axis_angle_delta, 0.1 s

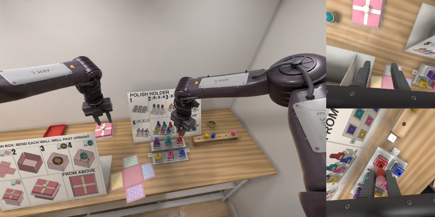R 550 -164 137, 0 0 -100, -80 -60 0, 20. L 610 206 214, 0 0 -100, 17 -99 0, 40. Base. Camera 140 -12 698, 73 -11 -68, -14 -99 0

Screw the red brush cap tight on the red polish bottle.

right position: -0.1 -0.1 -1.9; gripper: 0.0
left position: 0.0 0.0 0.0
base: 0.0 0.0 0.0
